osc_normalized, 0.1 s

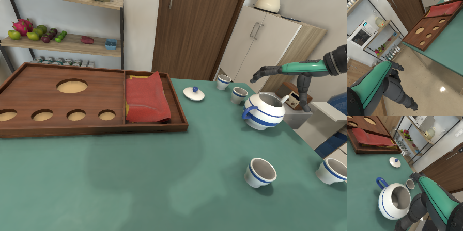R 462 -548 108, 1 0 -100, 97 26 0, 96, tips 15 -36 106, 21 130 107, 4 130 108, -12 131 104, -31 125 83. L 510 391 152, 1 0 -100, -86 50 -1, 69, tips 15 11 123, 15 -103 124, 6 -44 75, -10 -40 66, -21 -39 59. Base. Head -29 20. Camera 257 -44 324, 62 -45 -64, -44 -88 19

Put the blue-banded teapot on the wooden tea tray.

[-0.006, 0.005, -0.074, 0.000, 0.000, 0.000, -1.00, 0.000, 0.000, 0.000, 0.000, 0.000, 0.000, 0.000, 0.000, 0.000, 0.000, 0.000, 0.000, 0.000, 0.000, 0.000, 0.000, 0.000, 0.000, 0.000, 0.000, 0.000, -0.45, 0.000, 0.000, 0.000, 0.000, 0.000, 0.000, 0.000, 0.000, 0.000, 0.000, 0.000, 0.000, 0.000, 0.000, 0.000, 0.000, 0.000, 0.000, 0.000, 0.000]
